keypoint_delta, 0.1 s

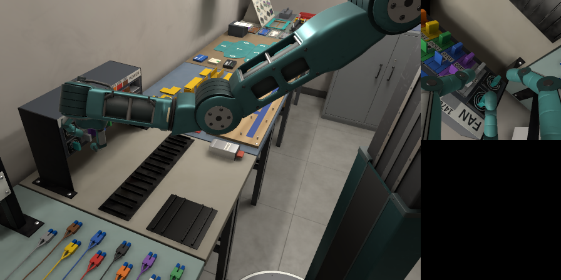R -288 489 687, -35 87 36, -31 26 -92, 42, tips 0 -35 153, 31 18 152, -15 9 147. Base. Camera 684, 4 58 82, 100 -7 0

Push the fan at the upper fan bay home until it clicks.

R500501508516491535488509465t500493500i505503500m455526506 B500500499
